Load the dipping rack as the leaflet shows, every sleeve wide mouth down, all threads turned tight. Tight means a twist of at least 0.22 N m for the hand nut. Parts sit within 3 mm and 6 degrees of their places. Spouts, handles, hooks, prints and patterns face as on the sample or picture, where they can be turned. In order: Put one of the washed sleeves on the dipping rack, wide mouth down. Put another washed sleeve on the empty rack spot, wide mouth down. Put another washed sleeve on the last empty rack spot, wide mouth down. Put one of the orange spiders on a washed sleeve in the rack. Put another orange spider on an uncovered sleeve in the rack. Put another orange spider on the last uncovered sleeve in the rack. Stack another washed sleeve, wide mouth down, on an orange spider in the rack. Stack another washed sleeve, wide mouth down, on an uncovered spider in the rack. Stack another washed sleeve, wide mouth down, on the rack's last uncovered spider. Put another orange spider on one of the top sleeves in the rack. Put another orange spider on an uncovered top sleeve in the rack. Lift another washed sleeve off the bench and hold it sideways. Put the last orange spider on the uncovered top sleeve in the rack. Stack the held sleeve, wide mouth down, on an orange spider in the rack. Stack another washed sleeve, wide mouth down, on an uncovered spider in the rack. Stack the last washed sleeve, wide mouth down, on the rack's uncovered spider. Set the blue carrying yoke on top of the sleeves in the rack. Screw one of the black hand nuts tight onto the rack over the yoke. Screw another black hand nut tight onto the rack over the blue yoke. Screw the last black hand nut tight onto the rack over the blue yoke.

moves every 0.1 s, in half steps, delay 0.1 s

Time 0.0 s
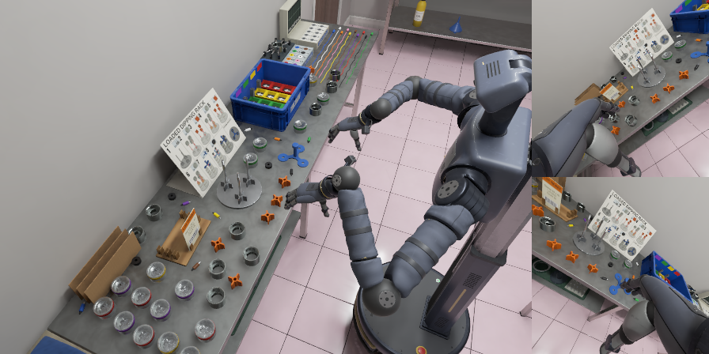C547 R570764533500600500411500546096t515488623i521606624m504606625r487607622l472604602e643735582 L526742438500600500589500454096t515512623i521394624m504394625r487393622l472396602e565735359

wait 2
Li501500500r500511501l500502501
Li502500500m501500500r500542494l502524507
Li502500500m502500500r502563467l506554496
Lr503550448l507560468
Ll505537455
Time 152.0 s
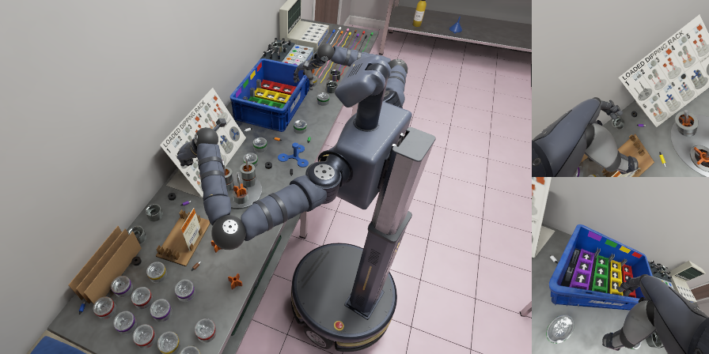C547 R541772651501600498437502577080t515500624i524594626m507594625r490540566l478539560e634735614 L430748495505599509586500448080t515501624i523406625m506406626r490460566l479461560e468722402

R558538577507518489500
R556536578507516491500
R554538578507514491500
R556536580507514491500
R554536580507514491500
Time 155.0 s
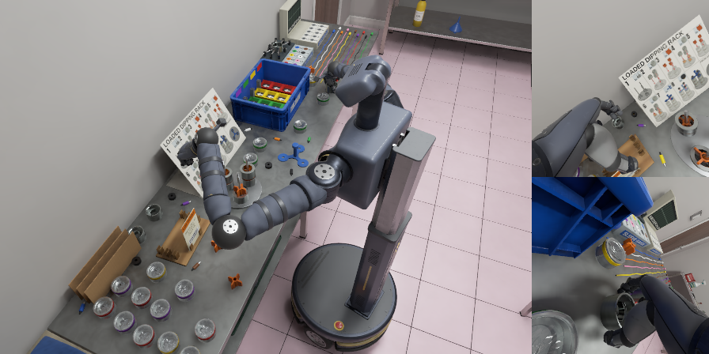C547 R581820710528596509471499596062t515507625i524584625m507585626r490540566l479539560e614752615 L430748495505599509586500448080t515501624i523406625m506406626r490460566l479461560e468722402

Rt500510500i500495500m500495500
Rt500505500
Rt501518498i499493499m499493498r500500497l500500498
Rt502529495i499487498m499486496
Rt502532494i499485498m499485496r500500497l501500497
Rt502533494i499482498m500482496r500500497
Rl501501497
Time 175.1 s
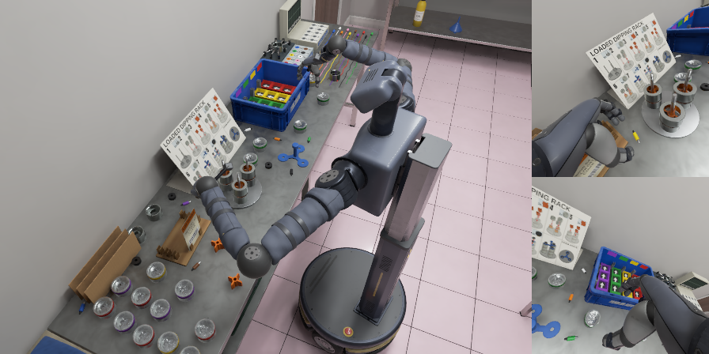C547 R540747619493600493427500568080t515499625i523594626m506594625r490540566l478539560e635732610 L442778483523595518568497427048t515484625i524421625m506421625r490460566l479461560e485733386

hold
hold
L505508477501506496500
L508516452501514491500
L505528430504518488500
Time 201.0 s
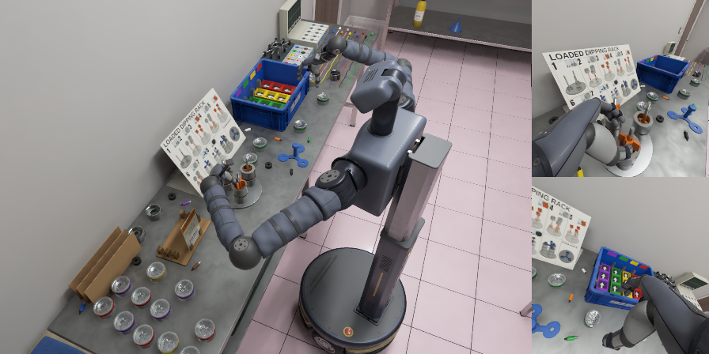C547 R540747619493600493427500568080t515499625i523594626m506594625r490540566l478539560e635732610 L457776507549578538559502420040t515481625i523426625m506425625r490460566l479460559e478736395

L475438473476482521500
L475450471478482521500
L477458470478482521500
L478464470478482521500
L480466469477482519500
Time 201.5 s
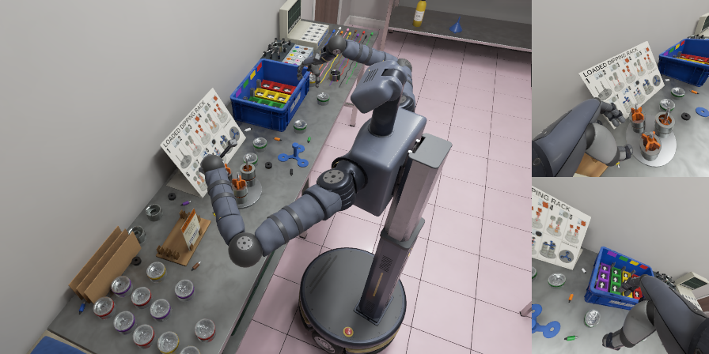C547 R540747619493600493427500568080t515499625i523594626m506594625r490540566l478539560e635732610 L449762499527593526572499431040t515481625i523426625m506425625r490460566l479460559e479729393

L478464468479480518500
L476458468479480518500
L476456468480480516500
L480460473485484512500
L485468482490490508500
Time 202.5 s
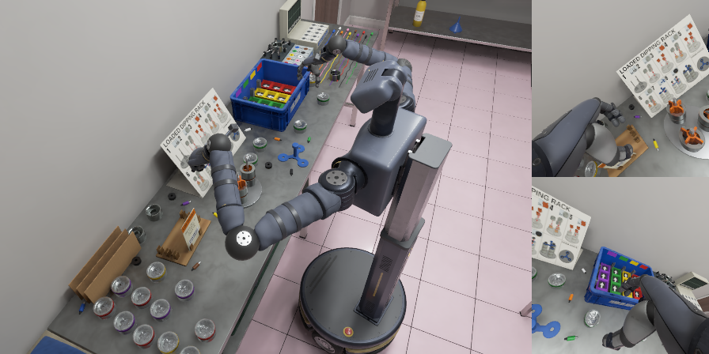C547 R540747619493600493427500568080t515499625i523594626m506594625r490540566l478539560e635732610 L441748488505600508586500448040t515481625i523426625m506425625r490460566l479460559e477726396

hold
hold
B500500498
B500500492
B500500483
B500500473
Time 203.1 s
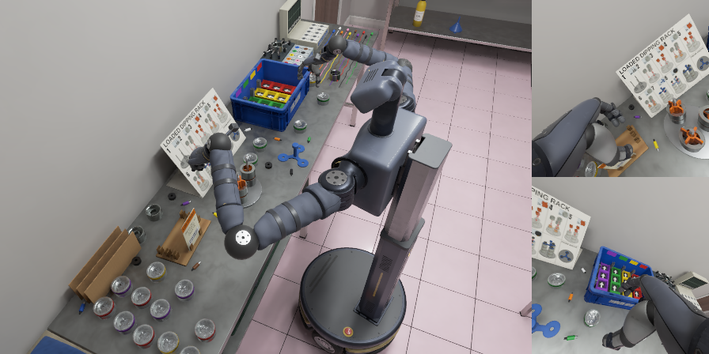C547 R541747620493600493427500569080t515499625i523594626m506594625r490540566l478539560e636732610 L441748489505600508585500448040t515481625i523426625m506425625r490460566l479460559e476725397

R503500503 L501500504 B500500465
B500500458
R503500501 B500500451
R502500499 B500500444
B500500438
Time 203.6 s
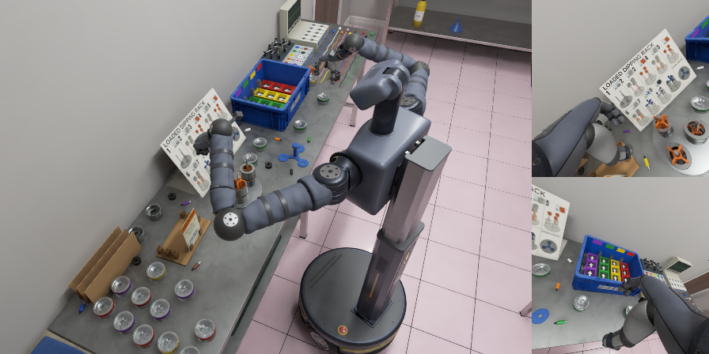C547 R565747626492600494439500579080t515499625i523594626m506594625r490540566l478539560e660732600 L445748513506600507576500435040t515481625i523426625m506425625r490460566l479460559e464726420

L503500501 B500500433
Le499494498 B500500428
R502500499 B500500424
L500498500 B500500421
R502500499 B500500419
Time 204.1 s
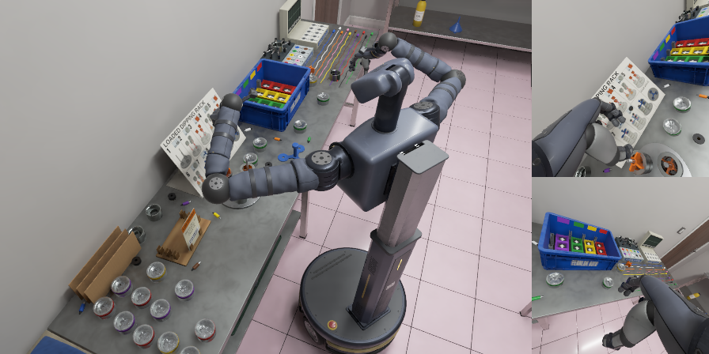C547 R606748629491600496462500593080t515499625i523594626m506594625r490540566l478539560e692732577 L460748551508600505556500417040t515481625i523426625m506425625r490460566l479460559e454725457

B500500417
B500500417
L502498499 B500500417
B500500418
B500500420
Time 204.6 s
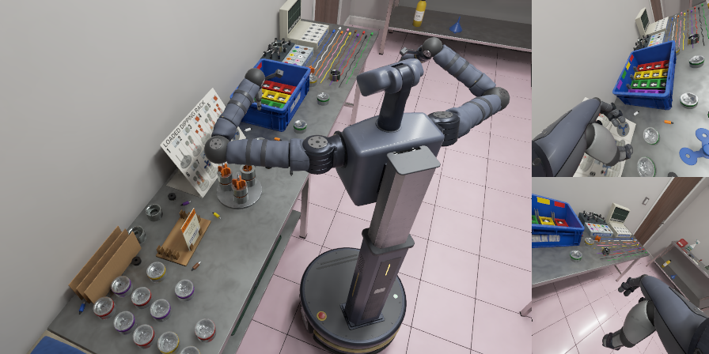C547 R648748620490600499489500599080t515499625i523594626m506594625r490540566l478539560e714732550 L487748585509600503531500405040t515481625i523426625m506425625r490460566l479460559e453725492

B500500423
B500500427
B500500432
B500500438
L497500499 B500500444
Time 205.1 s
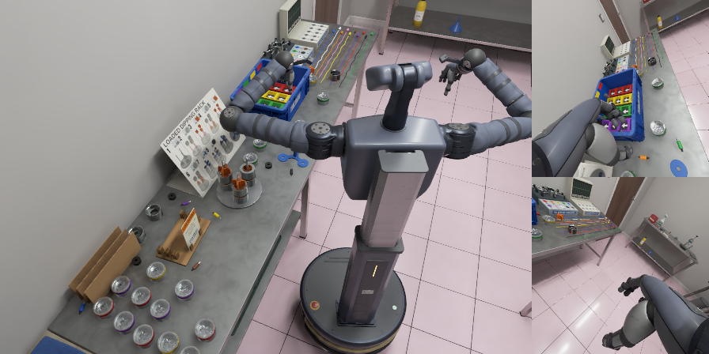C547 R689747596490599502520500598080t515499625i523594626m506594625r490540566l478539560e731732507 L525748613509600500501500400040t515481625i523426625m506425625r490460566l479460559e467725537

B500500451
R498500501 B500500458
B500500466
B500500473
R498500501 L497500499 B500500482
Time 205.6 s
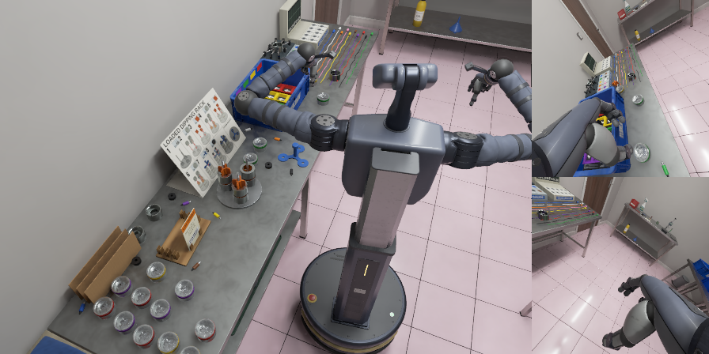C547 R706748581491599503534500594080t515499625i523594626m506594625r490540566l478539560e734732489 L547748622509600499485500401040t515481625i523426625m506425625r490460566l479460559e476725553

R496498501 B500500490
L496500499 B502500497
B509500500
B518500501
B528500501
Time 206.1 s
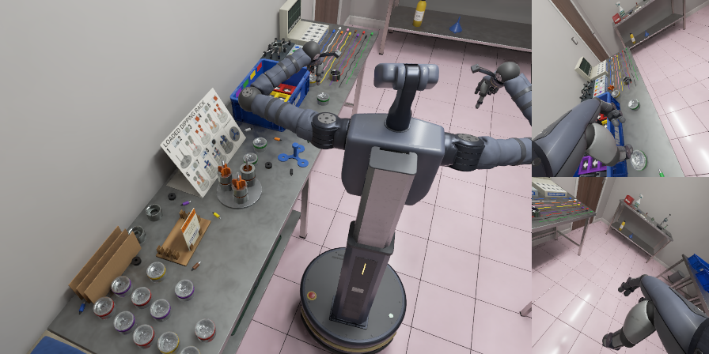C547 R710747577491600504538500593080t515499625i523594626m506594625r490540566l478539560e735732485 L552748624509600499482500402040t515481625i523426625m506425625r490460566l479460559e479725558

B537500501
B545500500
B552500500
B558500500
B563500500
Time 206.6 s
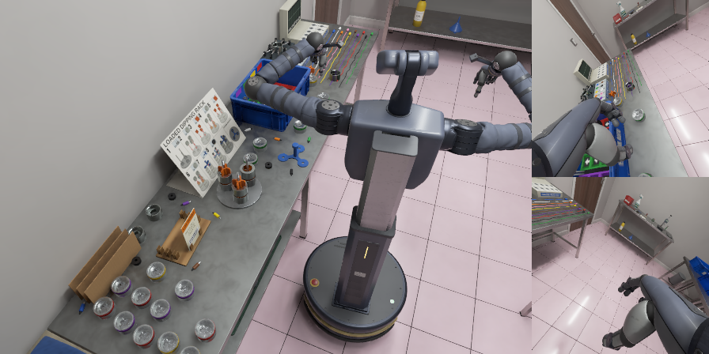C547 R717747601491600504538500593080t515499625i523594626m506594625r490540566l478539560e743732512 L558748647509600498482500402040t515481625i523426625m506425625r490460566l479460559e486725584

B566500500
R501502504 B568500500
B570500500
B569500500
B567500500
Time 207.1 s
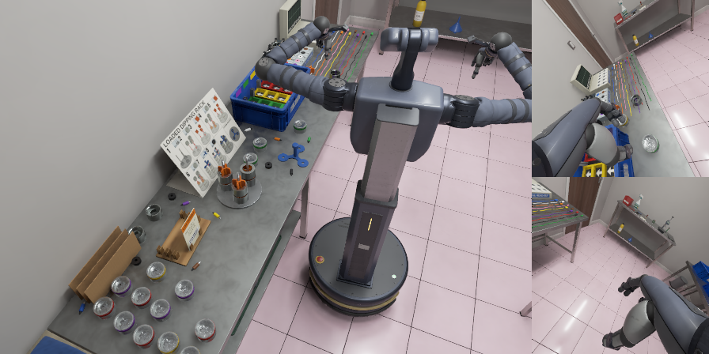C547 R726747633491600504538500593080t515499625i523594626m506594625r490540566l478539560e751732540 L568748679509600498482500402040t515481625i523426625m506425625r490460566l479460559e495725613

B564500500
B559500500
B553500500
B546500500
B539500500
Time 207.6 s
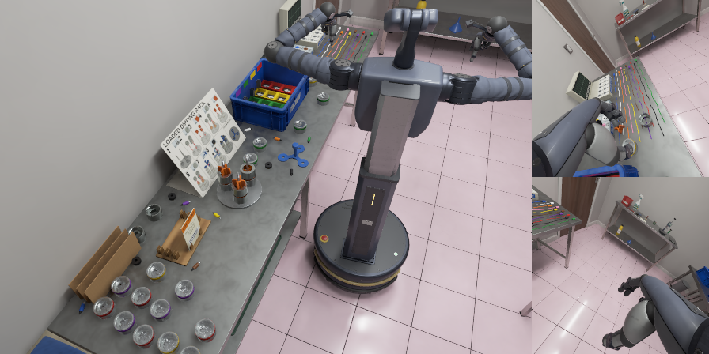C547 R736748668491600503538500593080t515499625i523594626m506594625r490540566l478539560e762732577 L578748714509600498482500402040t515481625i523426625m506425625r490460566l479460559e505725649

B530500500
B520500500
B510500500
B503500502
B500500507
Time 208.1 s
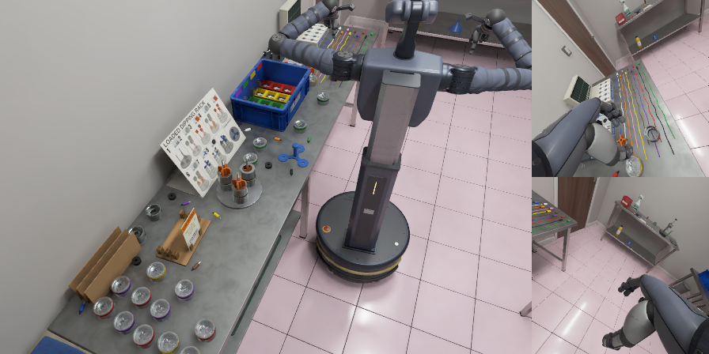C547 R739748679491600503538500593080t515499625i523594626m506594625r490540566l478539560e764732586 L581748725509600498482500402040t515481625i523426625m506425625r490460566l479460559e508725658

B500500516
B500500525
R498502505 L497502503 B500500534
B500500541
B500500548
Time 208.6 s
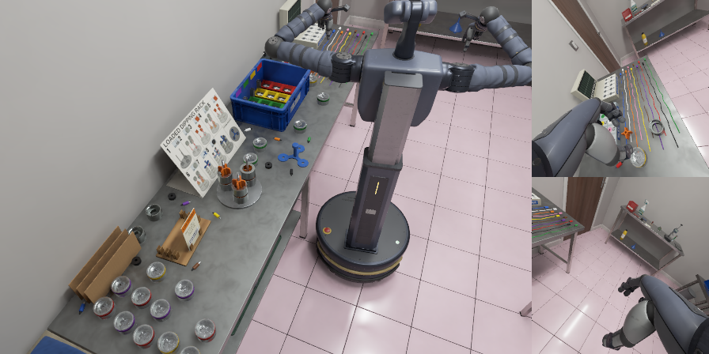C547 R732748687490599503531500595080t515499625i523594626m506594625r490540566l478539560e763732596 L571748722509600499489500401040t515481625i523426625m506425625r490460566l479460559e502725650

R497498499 B500500555
L499500498 B500500561
B500500566
R498500501 B500500571
L497500499 B500500576
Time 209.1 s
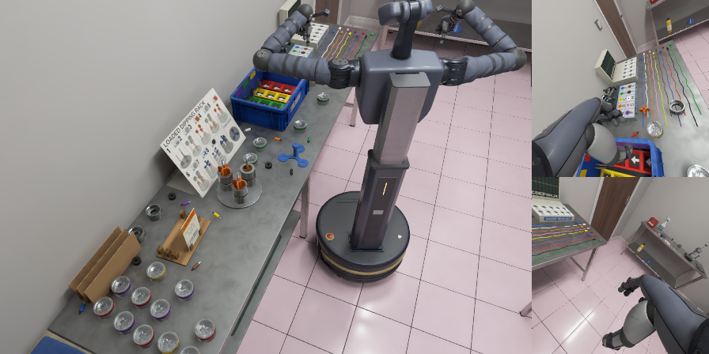C547 R706748707490600501511500599080t515499625i523594626m506594625r490540566l478539560e756732625 L541748707509600501510500400040t515481625i523426625m506425625r490460566l479460559e490725623

B500500579
B500500581
B500500582
B500500583
B500500583
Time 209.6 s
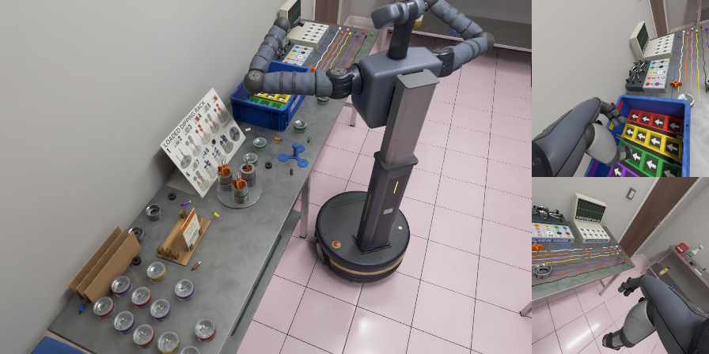C547 R664748725490600498481500598080t515499625i523594626m506594625r490540566l478539560e736732662 L507748677509600504539500408040t515481625i523426625m506425625r490460566l479460559e482725581

B500500582
B500500580
B500500578
B500500574
B500500569
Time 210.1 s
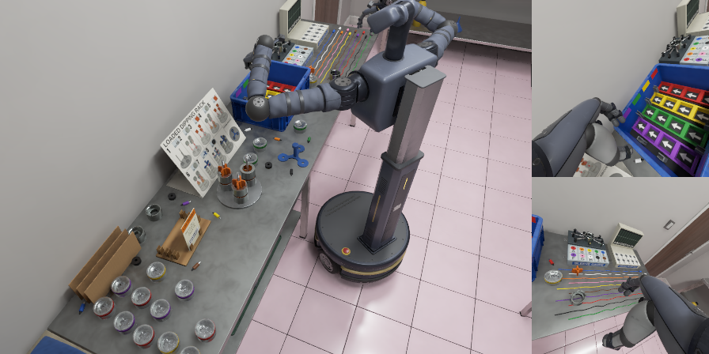C547 R618748731491600495452500588080t515499625i523594626m506594625r490540566l478539560e705732692 L482748637507600506565500424040t515481625i523426625m506425625r490460566l479460559e487725538

B500500563
B500500558
B500500551
B500500544
R503500501 L501498502 B500500536
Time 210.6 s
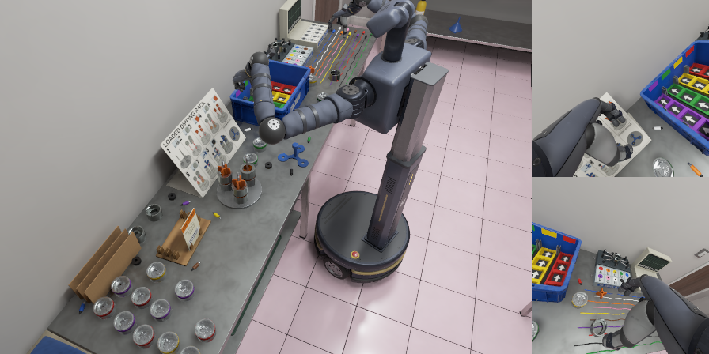C547 R580747724493600493432500573080t515499625i523594626m506594625r490540566l478539560e672732709 L471748600506600508581500442040t515481625i523426625m506425625r490460566l479460559e502725504

L501498504 B500500529
R503500501 B500500521
B500500512
R503500501 L501500502
hold
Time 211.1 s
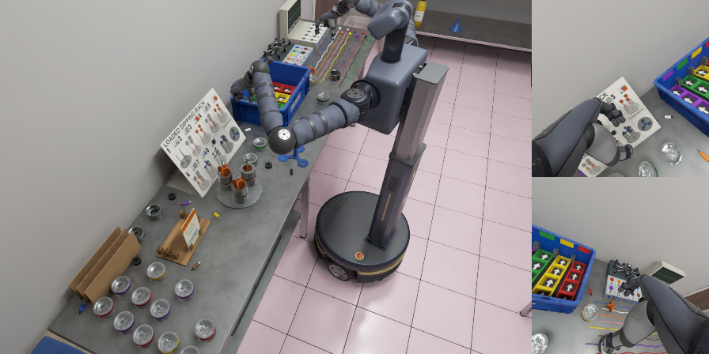C547 R568747720493600493426500568080t515499625i523594626m506594625r490540566l478539560e664732712 L470748588505600508586500449040t515481625i523426625m506425625r490460566l479460559e507725497

hold
hold
hold
R509522507502502499500
R521548516
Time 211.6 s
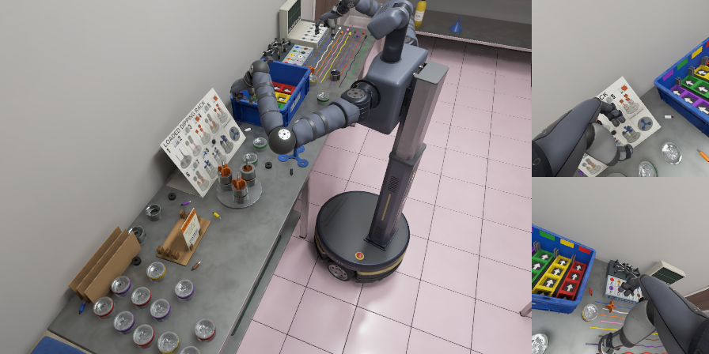C547 R569749721494600493427500568080t515499625i523594626m506594625r490540566l478539560e665732712 L470748588505600508586500449040t515481625i523426625m506425625r490460566l479460559e507725497

R532570525501504497500
R539582531503506497500
R539588533503506497500
R539588533503504497500
R542588534503504497500
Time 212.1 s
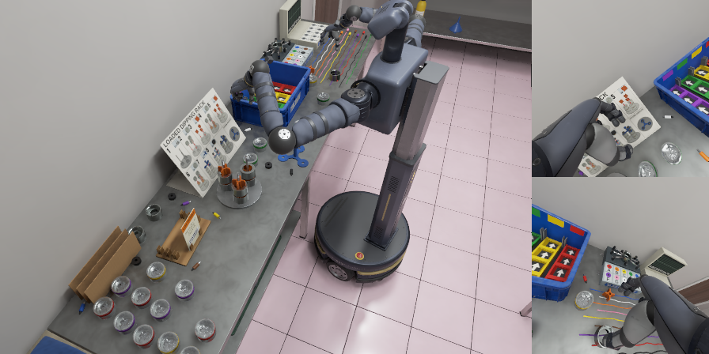C547 R579771729496600496429500571080t515499625i523594626m506594625r490540566l478539560e678732707 L470748588505600508586500449040t515481625i523426625m506425625r490460566l479460559e507725497

R542590534503506497500
R539592531503506497500
R535592528503506497500
R527594522503506497500
R519590517505506496500
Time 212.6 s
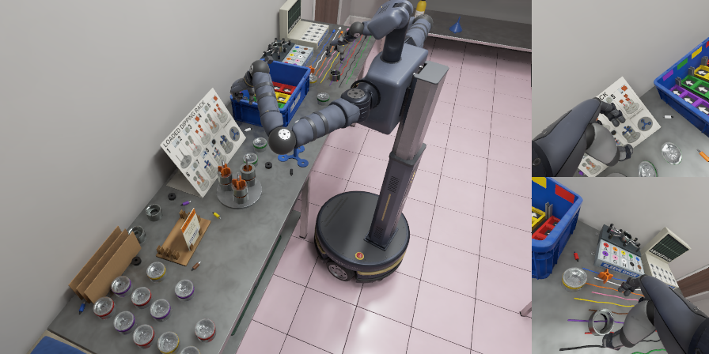C547 R588793737499600498433501574080t515499625i523594626m506594625r490540566l478539560e683731704 L470748588505600508586500449040t515481625i523426625m506425625r490460566l479460559e507725497

R509574507504504499500
R505552502
R502528499
hold
hold
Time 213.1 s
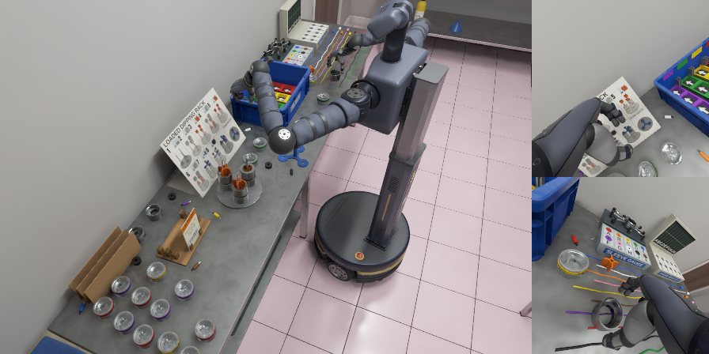C547 R590808738500600500435500576080t515499625i523594626m506594625r490540566l478539560e682735705 L470748588505600508586500449040t515481625i523426625m506425625r490460566l479460559e507725497

hold
hold
hold
R499498503
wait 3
R498518501500502500500
R497536503t500503500i500497500m500496500
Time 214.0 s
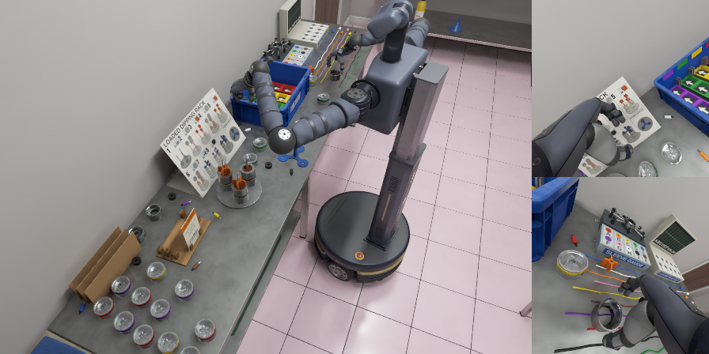C547 R590808739500600500435500576080t515499625i523594626m506594625r490540566l478539560e681736705 L470748588505600508586500449040t515481625i523426625m506425625r490460566l479460559e507725497

R499546503t500504500i500498500m500498500l500500499
R500544500501500497500t500514501i500493501m500493500r500501498l501500498
R502536499t500502500i500499500m500498500r500501500l501500500
R499526498500500500500t500511500i500494500m500493499r500500498l500500499
R500514500t499496499i500501499m500501500r500500501l500500501
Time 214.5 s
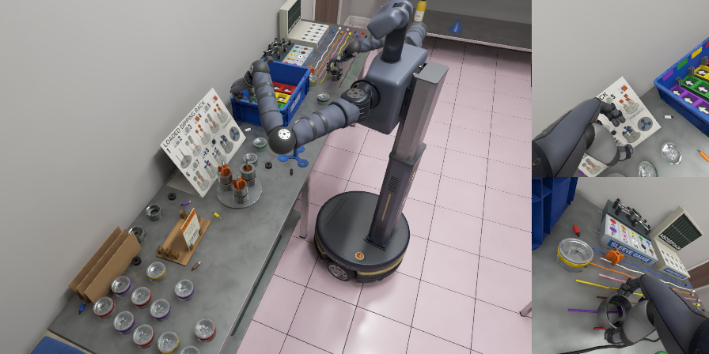C547 R590819739501600500435501576067t515507625i523589626m506589625r490541565l479539559e679741705 L470748588505600508586500449040t515481625i523426625m506425625r490460566l479460559e507725497

Rt499495499
Rt500493499
Rt500503500i500495500m500495500
Rt500513500i500487500m500488500
Rt500513500i500487500m500488500
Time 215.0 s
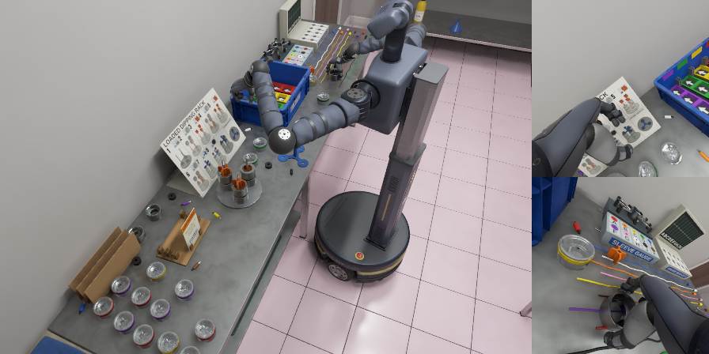C547 R590820739501600500435500576070t515504624i523589625m506588625r490541566l479539560e679741705 L470748588505600508586500449040t515481625i523426625m506425625r490460566l479460559e507725497

Rt500502500i500499500m500499500
Rt501514499i500496500m500496499r500500498l500500498
Rt502527496i499490499m500490497r500500497
Rt502533494i499486498m500486496l501500497
Rr500500497
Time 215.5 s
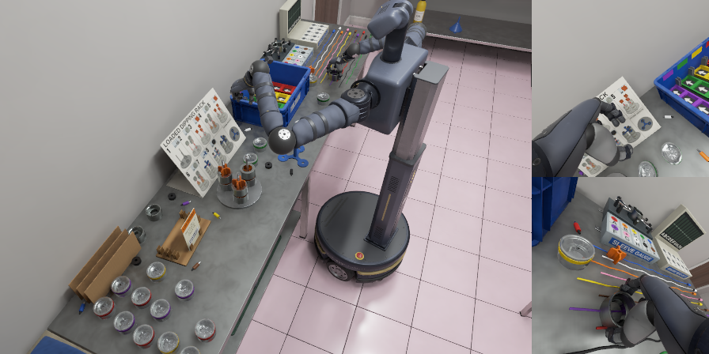C547 R590820739501600500435500576056t515511624i524582625m506583625r490541563l479539557e679741705 L470748588505600508586500449040t515481625i523426625m506425625r490460566l479460559e507725497

Rt502533493i498482498m500483496r500500497l501501498
Rl500500498
Rr500500497l500500498
R500494500 L501500502t500504500i500495501m500496501
R500472500r500501497l500501498 L502498510505498492500t500513500i500487501m500488501
R498442501499500503500 L501498521511498483500t500519499i500481500m500481500
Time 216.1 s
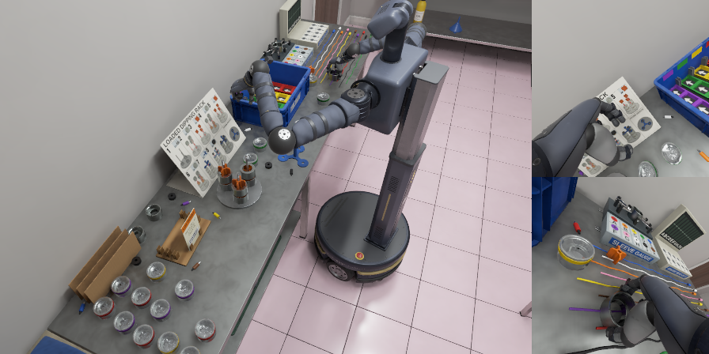C547 R590819739501600500435501576056t515511624i524582626m506582625r491540559l479540554e679740705 L470748589505600508586500449045t515483625i523423626m506423625r490460566l479460559e506725497

R492414496493504511500 L502498529515498476500
R483400487488508519500r499501498l500501498 L502498535520496472500
R466402476484510525500 L503498537521496469500t500503500
R452414466482508528500 L503498539521496469500
R440428458485506529500 L502498540520496467500
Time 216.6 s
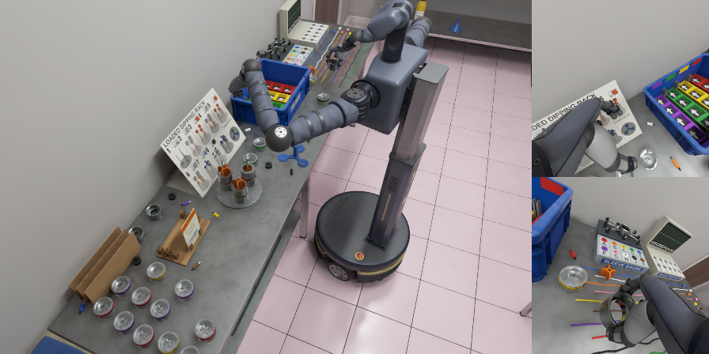C547 R585799736488599492439499579056t515511624i524582626m506582625r490542556l478541551e683733704 L472747598526594522586488450079t515500624i523406625m506406625r490460566l479460559e504726502

R431436450487506530500 L502500542520496467500
R427444445490504531500e480510509 L504500541521496469500
R427450444490502531500e478514510 L503500539521496469500
R428454441492502531500e470522511 L505500538521496469500
R427458439492502531500 L506500540521496469500
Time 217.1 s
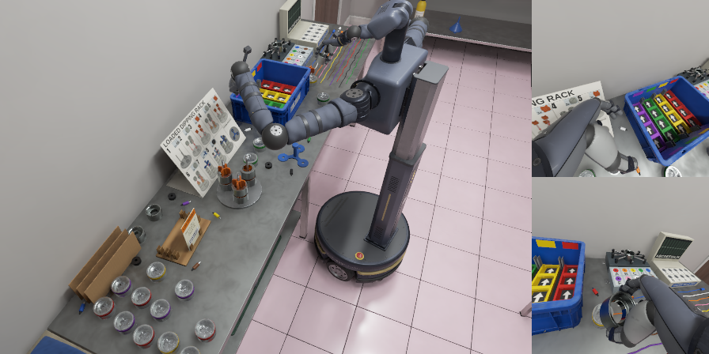C547 R564781721458589482444491583056t514511624i524582626m506582625r490542556l478542551e678736707 L473746611553574542581470449080t515500624i523406625m506406625r490460566l479460559e500730509

R426460437492500531500 L504500541521496469500
R426462437492500531500 L504500541520496467500
R426464435493498532500t504533493r500501500 L506500540520496467500
R426464435494498532500 L506502540519494470500e496518518
R428464435495498534500 L506502540519494470500e497520520
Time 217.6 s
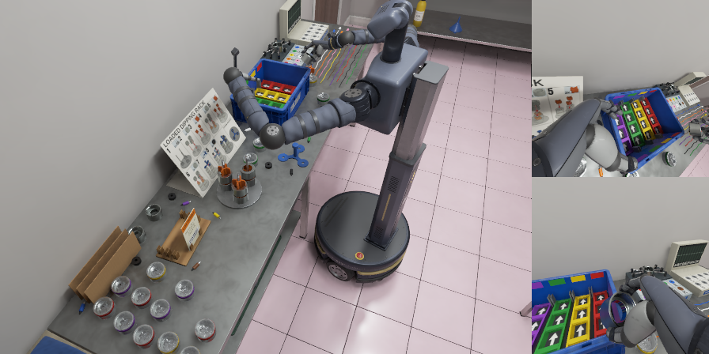C547 R543771704435572476448481583056t514511624i523582626m506582625r490542556l478542551e665749708 L475745622570546555572457445080t515500624i523406625m506406625r490460566l479460559e499736515

R429464434493498534500 L506502540521496469500e497526522
R431468431493496534500 L507504542521496469500
R429466432494494536500 L507502542521496469500
R429466432495494538500e429578462 L509500542520496467500
R433466433495494538500e428576454 L509502542520496467500
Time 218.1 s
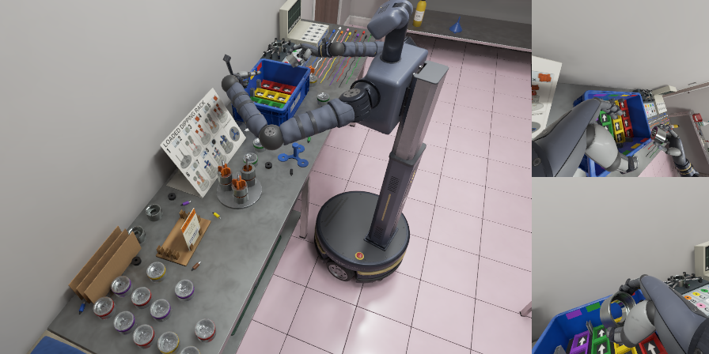C547 R524762688418550470452471583056t514511624i523582626m506582625r490543556l478542551e650765704 L477745633576517563562449440080t515500624i523406625m506406625r490460566l479460559e498742521

R436468434494494536500t505534493e430576442 L509502542521496469500
R439468437494494536500e433574431 L509502542521494469500
R442468440494492536500 L509502542519494470500
R446468443494490536500 L510502539519496470500
R449468448494492536500 L508500533515498476500
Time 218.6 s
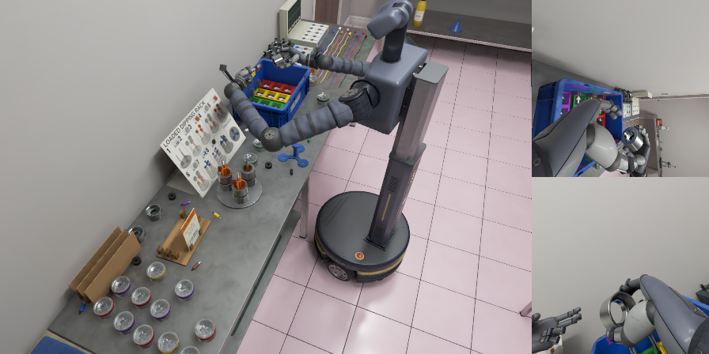C547 R505751669409515462459460582056t514511624i523582626m506582625r490543556l478542551e628788683 L479744646572480566547445431080t515500624i523406625m506406625r490460566l479460559e500755531

R455470450493492534500 L506500523511498483500
R464476460495492527500
R477482472496494518500 L503500501
R489490487497498510500
L503498501500500500500
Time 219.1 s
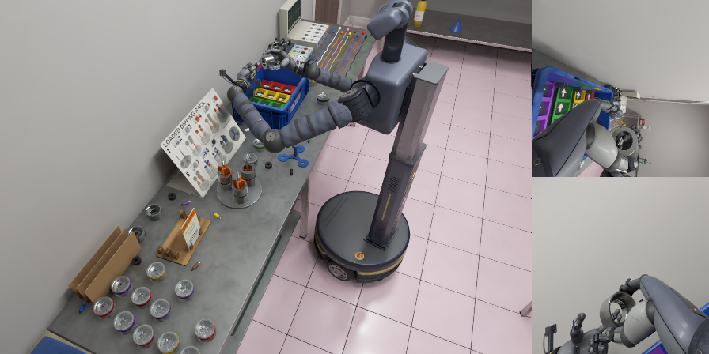C547 R495745658411492455463455581056t515511624i523582626m506582625r490543556l478542551e618796664 L480744650569468565542445428080t515500624i523406625m506406625r490460566l479460559e501758533

hold
R502498499
hold
hold
R503498497
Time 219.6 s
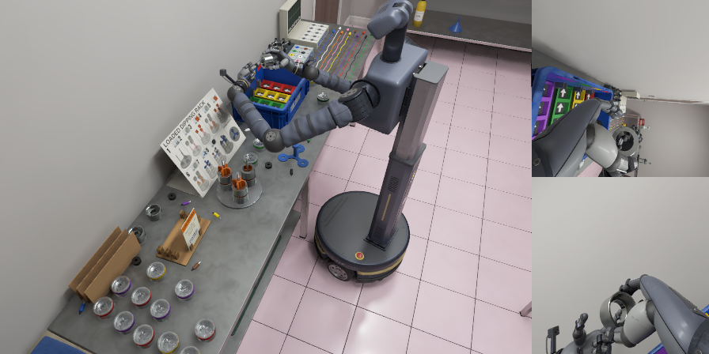C547 R494745658411490455464455582056t515511624i523582626m506582625r490543556l478542551e617797662 L480744650569468565542445428080t515500624i523406625m506406625r490460566l479460559e501758534

R503498497
L502500499
hold
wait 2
L519502510501502497500
L537504519t500496500i500504500m500504500
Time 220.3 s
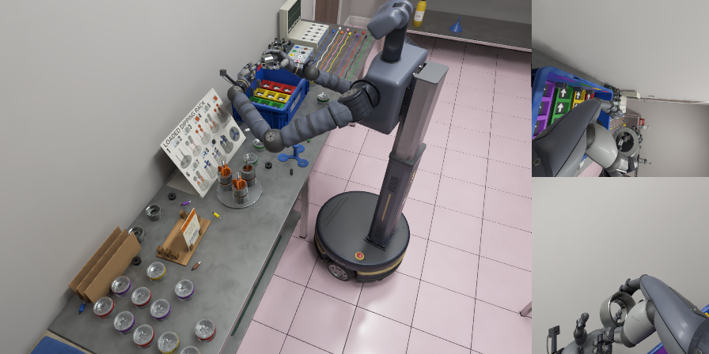C547 R495745657411490455464455582056t515511624i523582626m506582625r490543556l478542551e617797662 L480744650569468565542445428080t515500624i523406625m506406625r490460566l479460559e501758533

L546504522t501493500m500503500r500500499
L544502520t500497500m500503500r500500499
L536502517r500499500
L527502511t500501500r500500501
L515502505
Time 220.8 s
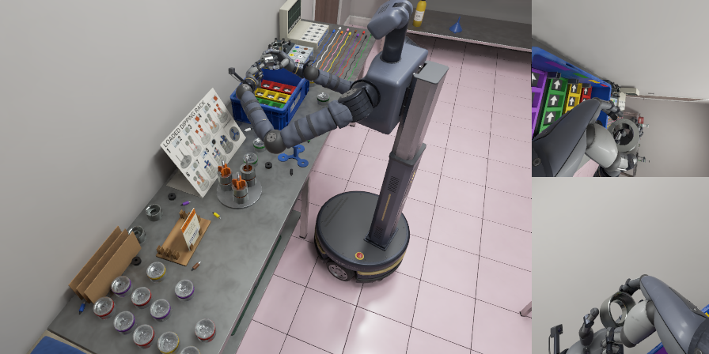C547 R495745658411490455464455582056t515511624i523582626m506582625r490543556l478542551e617797662 L490745655569466564541445427072t515496624i523410625m506409625r490460566l479460559e502760534

Le497496499
Rt506534493 L502498499
Lt500491500i500509500m500509500
Lt500487500i500512500m500512500
Lt500488500i500512500m500512500
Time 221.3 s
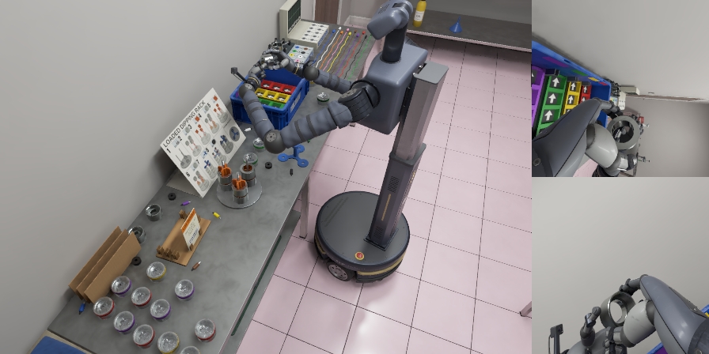C547 R495745658411490455464455582056t516511624i523582626m506582625r490543556l478542551e617797662 L492745656569466564541445427068t515495624i523412625m506411625r490460567l479460559e502760534

Lt500495500i500501500m500500499r500500499
Rt503534493i499483497m500484497 Lt501482499i500506500m500504499r500500497l500500498
Lt502470495i499511499m500510497
Lt502468494i499514498m500513497r500500497l501500497
Lt503467493i499518498m500516497r500500497
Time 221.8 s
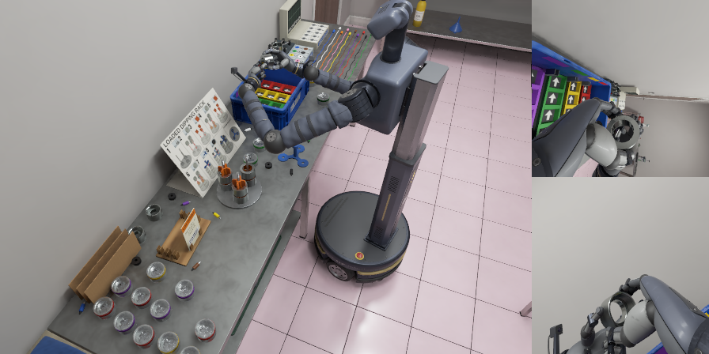C547 R495745658411490456464455582056t516511624i524581625m506582625r490543556l478542551e617797662 L492745656569466564541445427057t514489624i524417626m506417625r490460564l479460558e502760534

Lr500500497l501500498
Lr500500497l500500498
Lr500500497l500500498
Rt502518498i499492499m500492498
Rt501500500i500500501m500499500 Lt504467493r500499497l500499498
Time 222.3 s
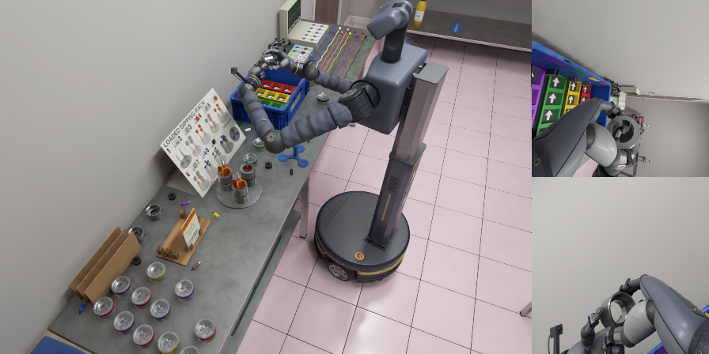C547 R495745658411490456464455582056t515510624i524582625m506582625r490543556l478542551e617797662 L492745656569466564541445427056t514489625i524418626m507417625r490460559l479460554e502760534

Rt500498500i500501500m500501500
Rt501498500i500502500m500502500
R502502499t500497500i500504500m500504500 Lr499499499l500499498
Rt500493500i500508500m500508500r500499502l500499501
Rt500490500i500510500m500511500r500497503l501497503
